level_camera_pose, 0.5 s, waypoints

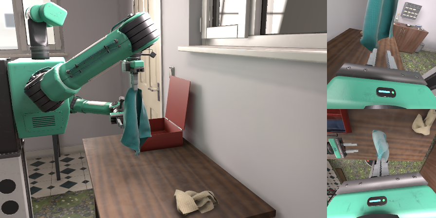R -132 206 1286, 0 100 -1, 52 -1 -85, 2. L -204 422 1430, 33 18 -93, -94 0 -34, 28. Base. Camera 618, 0 23 97, 100 2 0
R467552572500600499552499415002 L449605607533518407406500466028 B500500500

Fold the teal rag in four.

R467552572500600499552499414000
